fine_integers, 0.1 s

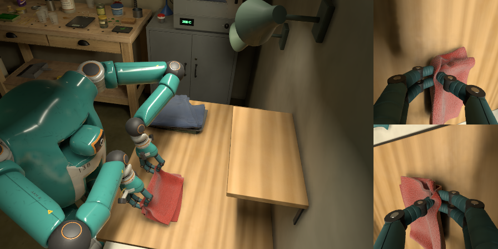R 345 -14 867, 30 4 -95, -95 -12 -30, 3, tips 0 -11 143, 12 10 144, -12 8 144. L 319 152 868, 29 4 -96, 95 13 29, 1, tips 0 9 143, 12 -10 145, -12 -9 144. Base. Camera 682 -506 1783, -25 71 -66, 93 35 3
34520,-1419,86659,-21726,19101,-2909,255,0,-1075,14272,1152,982,14429,-1151,798,14378,31880,15210,86818,19259,22119,3315,144,0,926,14311,1152,-966,14467,-1152,-889,14442,0,0,0

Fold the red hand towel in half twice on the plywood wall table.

33354,-1638,85434,-21576,18973,-3052,0,0,1193,12963,1151,-742,13615,-1152,-744,13636,30736,15024,85457,19182,22036,3488,0,0,-1389,12962,1151,753,13587,-1151,960,13552,-16,3,2
